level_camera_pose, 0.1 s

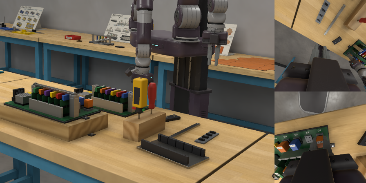R 39 506 1891, 0 100 -1, 80 0 -60, 21. L 313 280 1648, 0 100 -1, -97 0 26, 16. Base. Camera 1415, 1 24 97, 100 -4 0
R510627723500600499580500440021 L578570662500600499403500526016 B500500500

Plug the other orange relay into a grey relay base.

R510628723500600499580500440000 L578570662500600500403500526016
